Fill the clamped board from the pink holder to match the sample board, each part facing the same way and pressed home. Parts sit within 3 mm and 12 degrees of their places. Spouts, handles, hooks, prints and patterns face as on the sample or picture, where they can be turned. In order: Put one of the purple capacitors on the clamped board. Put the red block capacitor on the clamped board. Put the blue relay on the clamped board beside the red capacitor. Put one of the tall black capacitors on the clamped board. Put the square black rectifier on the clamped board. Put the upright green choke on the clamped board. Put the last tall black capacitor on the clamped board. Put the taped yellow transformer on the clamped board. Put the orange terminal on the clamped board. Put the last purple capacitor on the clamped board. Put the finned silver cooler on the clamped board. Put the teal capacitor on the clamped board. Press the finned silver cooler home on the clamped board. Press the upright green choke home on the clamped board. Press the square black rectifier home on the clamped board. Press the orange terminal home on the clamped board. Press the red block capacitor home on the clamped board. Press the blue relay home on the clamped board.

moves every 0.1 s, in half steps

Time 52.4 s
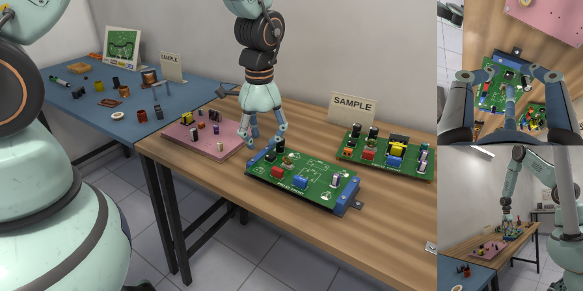C534 R518597400502600501571498571041t500472647i525514647m475515646e481460372

R397500571499434501500
R397500571500434503500
R395500573500436503500
R400500568501438501500
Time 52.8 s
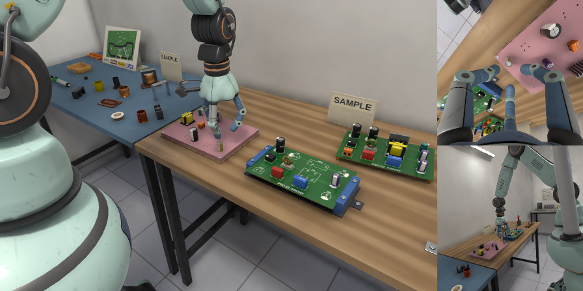C534 R498597414501600500534499594041t500472647i525514647m475515646e470459380

R410500562501442501500
R425502551500452503500
R448508535500468503500
R474514519501484501500
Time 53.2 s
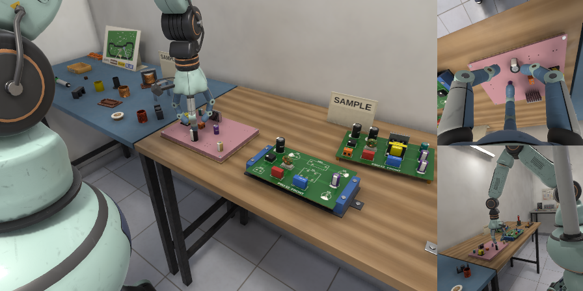C534 R479598427501600500493500600041t500472647i525514647m475515646e463460386

R491516508
R499514501
hold
hold
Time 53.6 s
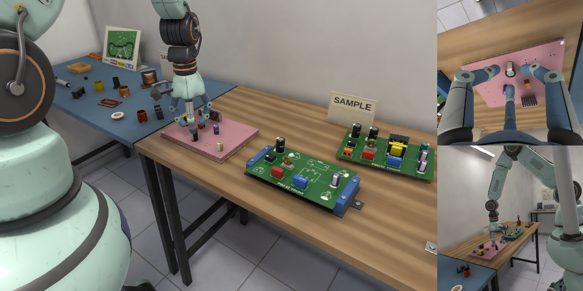C534 R478600428500600501491499600041t500472647i525514647m475515646e463461388

R500500500
hold
R500502500t500505500i495497500m503498500
R500506500
R501512501t500505500i495497500m503498500
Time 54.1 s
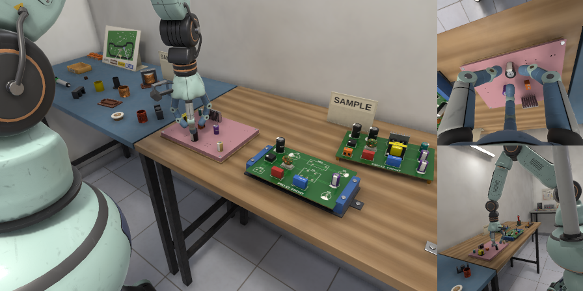C534 R478601428500600501491499600035t500475647i522513647m477513646e463462389

R501520501t500505500i495497500m503498500
R500524500t500505500i495497500m503498500
R500516500t500505500i495497500m503498500
Rt500505500i495497499m504498500
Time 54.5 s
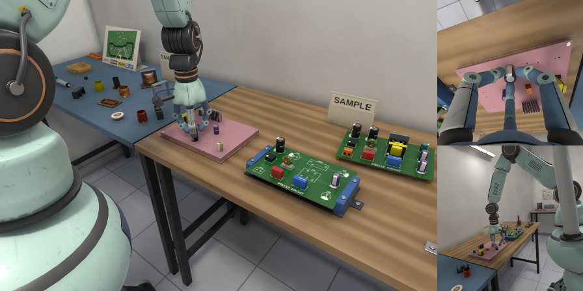C534 R478605428500600501491499600022t500482647i516509647m481511646e464465391

Rt500505500i495497499
Rt500500499i499500500m504498501
Rt500499500m504498500
Rt500507497i492495496m506496497
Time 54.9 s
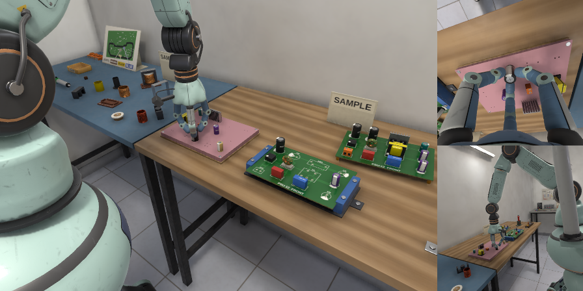C534 R478605428500600501491499600019t500483647i515509647m484509647e464464391

Rt500518492i479488487m518490489
Rt500523488i473484481m524486483
Ri475485482
Rt500520489
R500498500
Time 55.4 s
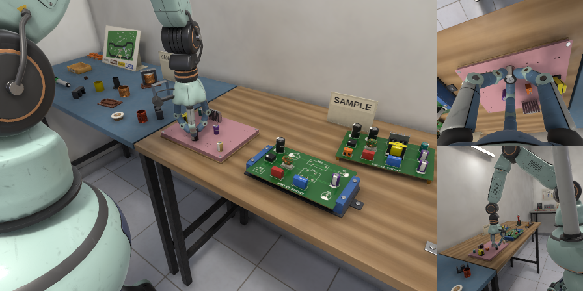C534 R478605428500600501491499600015t500486646i513508646m485509646e464465391

R500488500
R504474499500502500500
R522446491500514500500
R543426479500530500500
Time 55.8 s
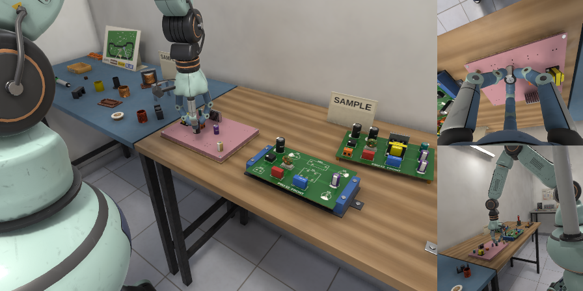C534 R481596427501600501498499600015t500486646i513508646m485509646e463460387

R572432466500550500500t500521488i474484481m524485483
R595454455500566500500t500524486i471482477m527483479
R608480452499574501500t500526484i469480474m530481476
R614494449497580500500t500525484i470481475m529482477
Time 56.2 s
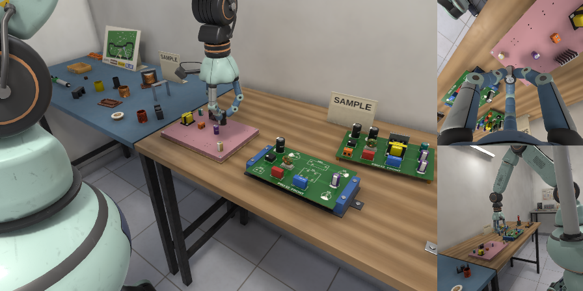C534 R498588419500600501539499592015t500486646i513508646m485509646e468455376

R615500448499580499500t500523487i473483479m526484481
R612500448500578497500t500524486i472482478m527483480
R612500448499580499500t500526483i469481473m530481476
R611504449499578499500t500527482i467480471m531481474
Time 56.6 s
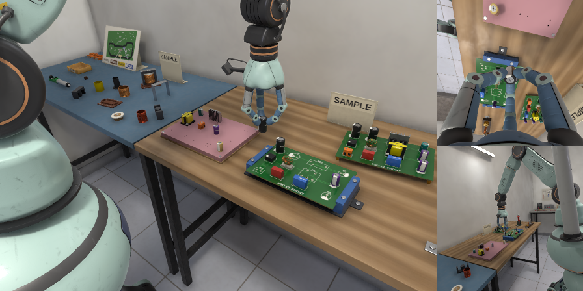C534 R526588406500600500589500546014t500486646i513507646m485509646e479459371

R599512454499570499500i468480472
R584522461497558497500
R555538474499538496500
R527548488500520497500
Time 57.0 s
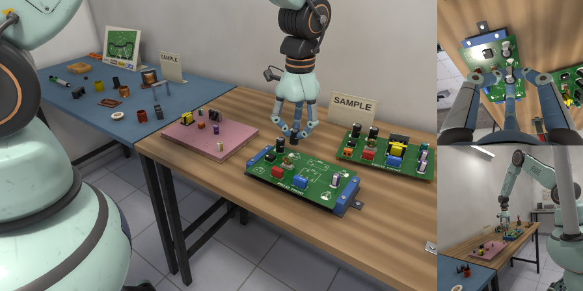C534 R542594399501600500599499511014t500486646i513508646m485509645e490466369

R510540496
R503528500t500522487i473483479m525483481
R500514500t500519490i476484483m522485485
hold
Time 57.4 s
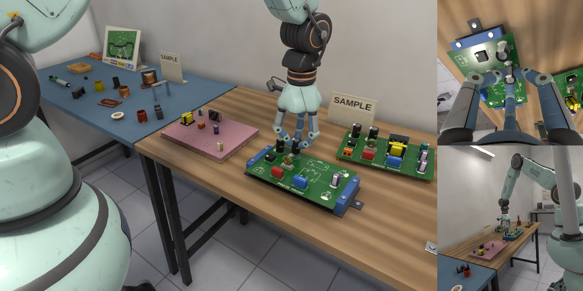C534 R543599398501600500600499509015t500486646i513507646m485509646e493471370

hold
hold
R499504501500506503500
R499510501501510504500
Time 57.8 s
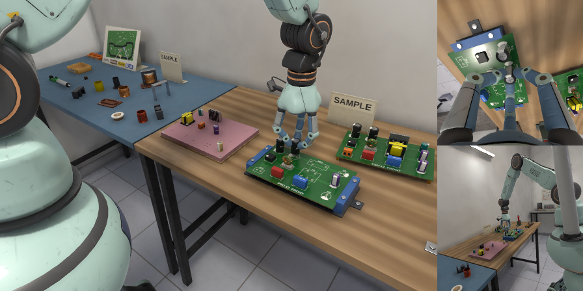C534 R543600398500600500600500507015t500485646i513507646m485509646e493471370

R499510499
R500508497
R503504497
R503502497t500522488i475484481m524484483
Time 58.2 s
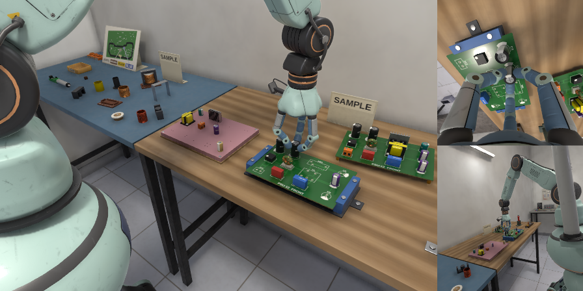C534 R543601398499600500600501505015t500485646i513507646m485509646e494472370

R501502501t500524485i472482477m527483479
R500500506t500520489i476485483m522485485
R498502504
R500504500
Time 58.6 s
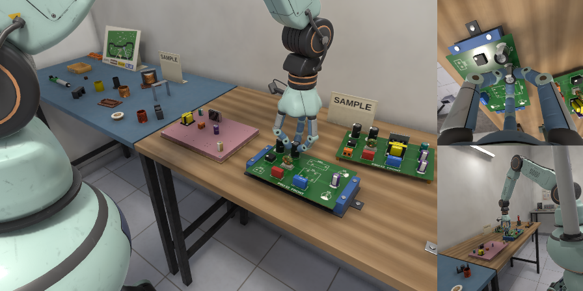C534 R543602398500600500600500505015t500485646i513507646m485509646e494472371

Rt501523486i474483479m525484481
Rt501522487i475483480m524484482
Rt501520489i477484483m522485485
hold
R500502500
R500510500
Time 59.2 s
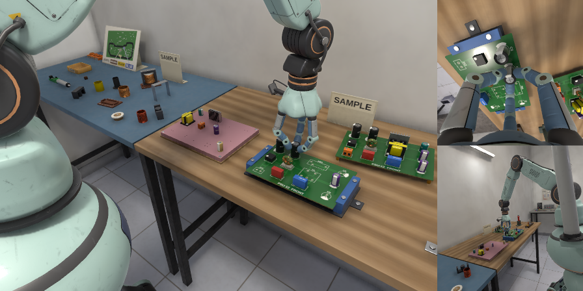C534 R543602398500600500600500505015t500485646i513507646m485509645e494473371

R500518500
R500524500t501523487i474483480m525484482
R500528500t500526484i470483476m529483478
R500528500499502501500t500528482i467481473m532482475
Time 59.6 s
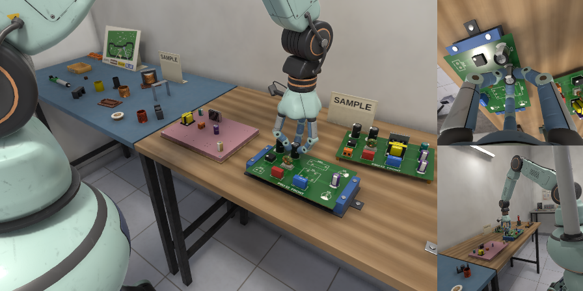C534 R543603398500600500600500505014t500486646i512507645m485509645e495473371

R500528500
hold
hold
R500514500t500515492i482489489m517490490
R500502500t500500501i499500500m501500500
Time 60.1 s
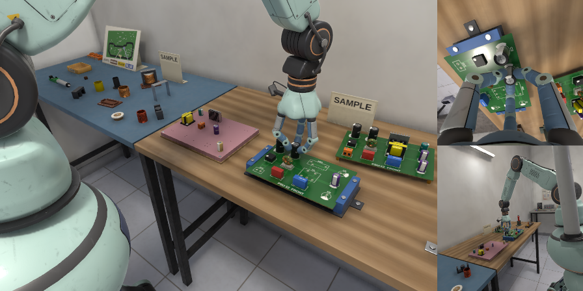C534 R543603398500600500600500504014t500486645i512507645m485509645e495473371

R500500500t500498500i501501500m499501500
R500498500t500496500i503502500m497501500
R500490500t500489499i510505500m491505500
R500478500t500482500i517509500m484509501
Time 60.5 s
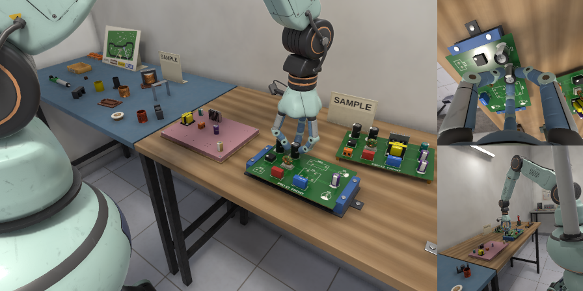C534 R543601398499600500600501504025t500480646i517510646m481512645e494472371

R500470500500498500500t500486501i513507501m489506501
R496470504500496500500m495502501
R480482516500490500500
R461494531500480500500
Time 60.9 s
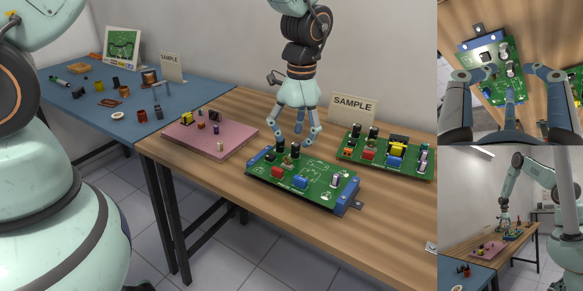C534 R541596400500600500600500508052t500466647i529517647m470517647e491468370

R433500551500464500500
R411500569501452501500
R401500578501446501500
R396500582500442500500
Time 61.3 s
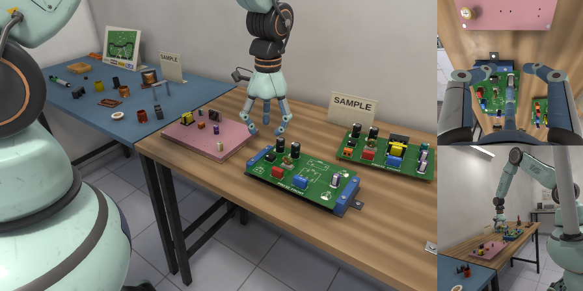C534 R523596413499600500592501540052t500466647i529517647m470517647e483466377

R395500584501442499500
R395500581501444501500
R394500582501442501500
R396500582501442501500
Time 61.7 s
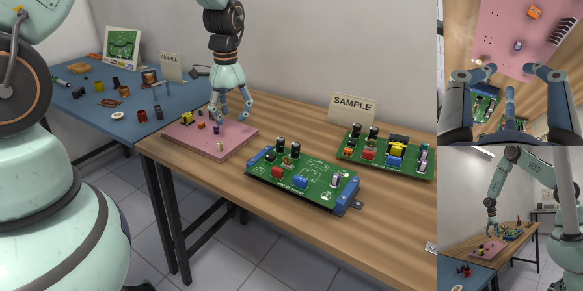C534 R500596431500600500566500575052t500466647i529517647m470517647e472464386

R396500582501442501500
R395502581501444501500
R408504572501450501500
R423506561501458501500
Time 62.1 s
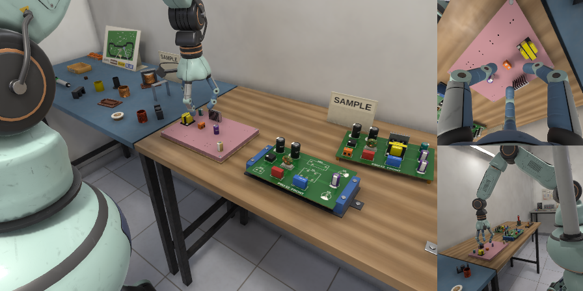C534 R478596448500600500530500595052t500466647i529517647m470517647e461467395

R449514542501472501500
R472524520500486500500
R491524508
R499520501
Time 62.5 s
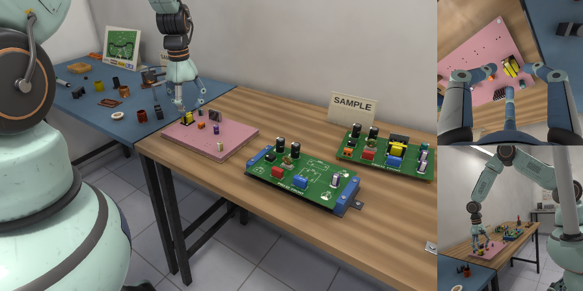C534 R470600454501600500517500599052t500466647i529517647m470517647e457471400

R501512499503500500500
R501504499
hold
hold
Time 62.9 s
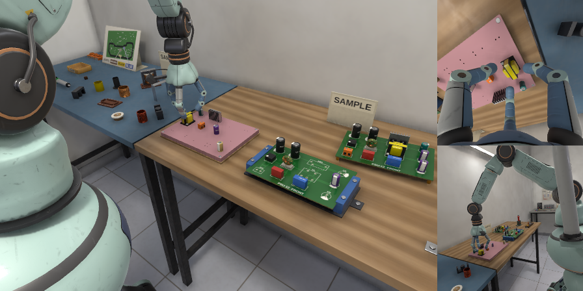C534 R471602454500600501517499599052t500466647i529517647m470517647e458471400

R500508500t500506500i495497500m505498500
R500516500499500501500
R500524500t500506500m505497500
R500526500t500506500i495497500m505497500
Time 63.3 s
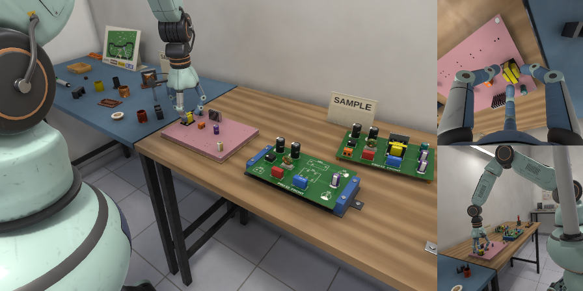C534 R471605454500600500517500599041t500472647i525514647m475515647e458473402

R500518500t500506500i495497500m504497500
Rt500506500i495497500m505497500
Rt500506500i495497500m505497500
Rt500501500i499500500m505497500
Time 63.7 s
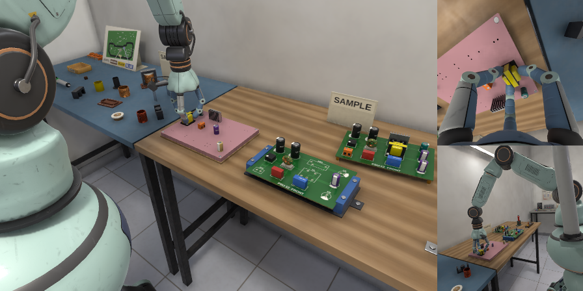C534 R471607454500600501517499599029t500479647i521512647m480511647e459475403

Rt500502499i497498499m502499499
Rt500513494i484490492m515492492
Rt500524487i471483481m527485482
Rt500530482i464479472m534481474
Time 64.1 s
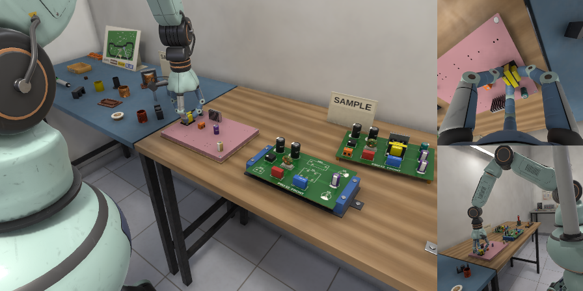C534 R471607454500600501517499599024t500481646i519511646m482510646e459475403

Rt500528483
Rt500525486i468481477m530483479
R500496500t500519491i474484484m524487486
R501486499t500519490
R504472496500502500500m524487485
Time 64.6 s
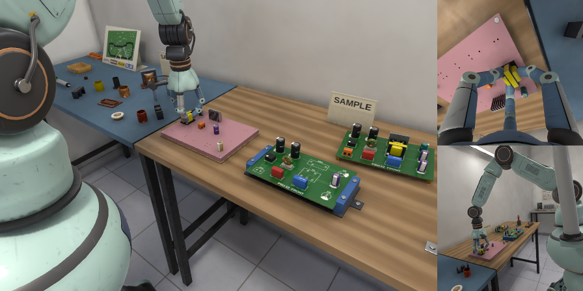C534 R471606454500600501517499599024t500481646i519511646m482510646e459474402

R518450481500512500500
R535434465500522500500t500521489i473483482m526486484
R559448440500536500500t500524487i470481478m529484480
R581474420500548500500t500526485i467480475m532483477
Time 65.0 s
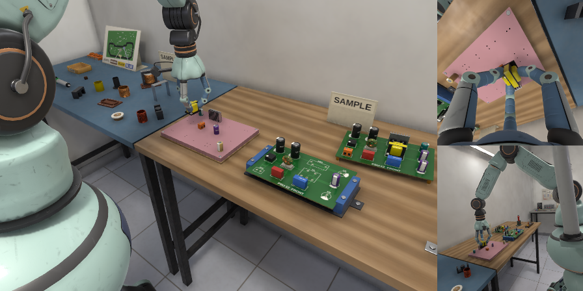C534 R476595449500600501528499596024t500481646i519511646m483510646e461465393

R593490409500554500500t500527484i465479473m533482475
R596496406500556500500
R596500406499558499500
R596500403499558499500
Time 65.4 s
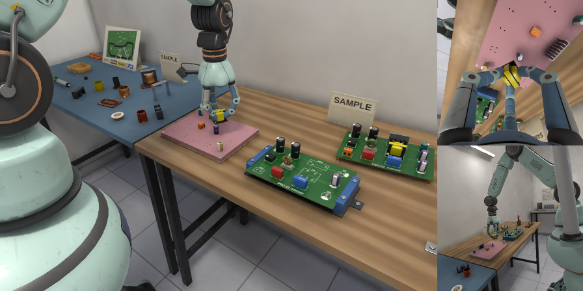C534 R499594426500600501568499573024t500481646i519511646m483510645e471461383

R594500404500558500500
R597500405500558500500
R596500406499556499500
R597500405499558499500
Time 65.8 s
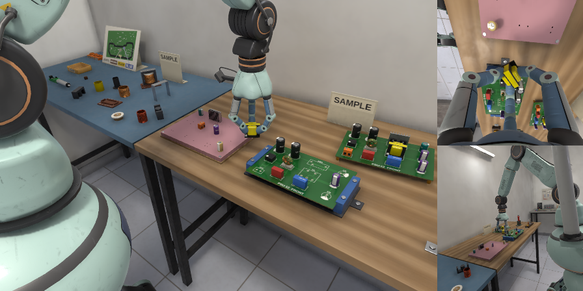C534 R520594406500600502593499538024t500481646i519511646m483510645e480460372

R597500405499558499500
R594500407500556500500
R585504415500550500500
R571512429499542499500
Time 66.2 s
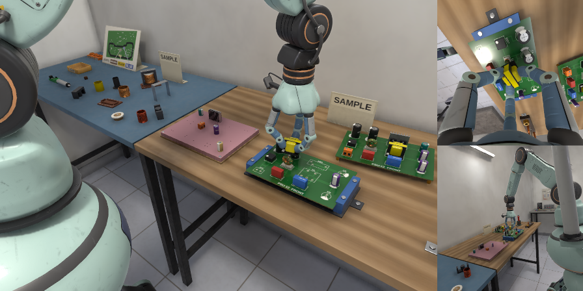C534 R540594386500600502600500497024t500481646i519511646m483510645e490463363

R546524455499528499500
R523534478499516499500
R510532493
R501524499
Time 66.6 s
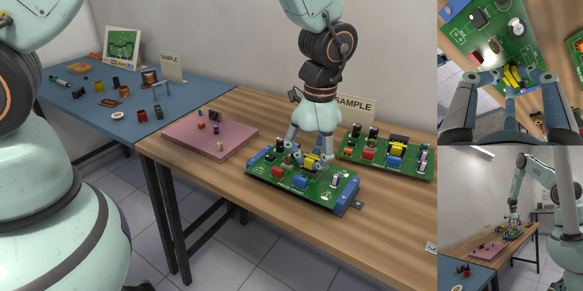C534 R547600379501600501598499483024t500481646i519511646m483510645e496469361

hold
R499502501
hold
hold
R499504499501498501500
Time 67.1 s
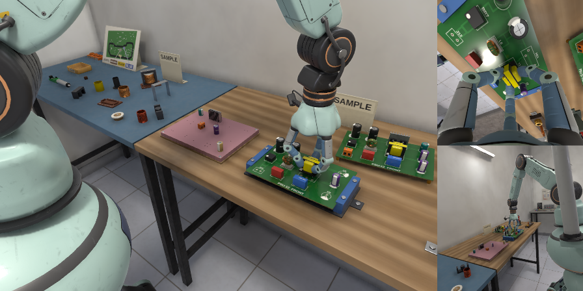C534 R547602379501600501599499483024t500481646i519511646m483510645e497469361

R497508500503498500500
R499510499
R499508496500498500500
R502504496
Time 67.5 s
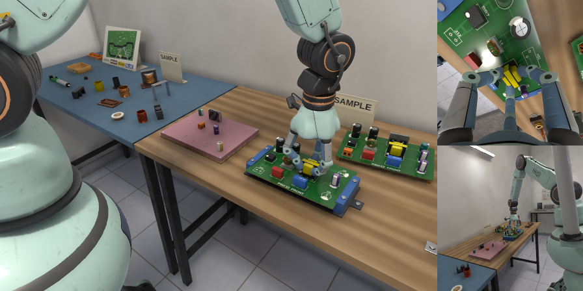C534 R547603379501600502599499484024t500481646i519511646m483510645e498470361

R503502497
R501500501
R500500506i465478472m533483476
R500502503
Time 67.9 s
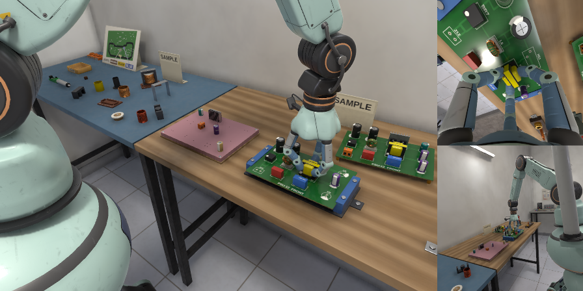C534 R547604379501600502599499485024t500481646i519511646m483510645e498471361

R499504499
hold
hold
hold
R500510500
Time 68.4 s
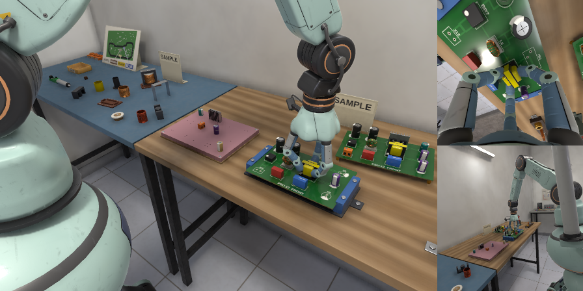C534 R547604379501600502599499485024t500481646i519511646m483510645e498471361

R500518500
R500524500t501526485i466479473
R500530500t500527484i466480475m532481476
hold
